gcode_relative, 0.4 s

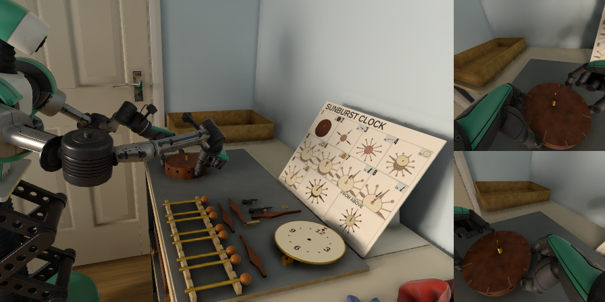R 624 -84 40, -32 37 -87, 77 63 -1, 32, tips 10 16 124, 14 81 120, 6 45 63, -10 43 56, -22 42 51. L 545 14 45, 32 -37 -87, -77 -64 -1, 59, tips 9 4 124, 11 -96 126, 6 -45 64, -10 -42 57, -22 -41 52. Base. Camera 398 -1029 457, 29 89 -34, 95 -30 3

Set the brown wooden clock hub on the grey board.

T1 G91 G1 X3.7 Y2.6 Z0.1 A-0.2 B-0.1 C4.2 S17.3
T2 G91 G1 X-3.1 Y-2.9 Z0.0 A0.0 B0.0 C4.2 S43.6
T2 M100 (thumb) -8.0 1.0 0.0
T2 M100 (index) 1.7 1.9 0.2
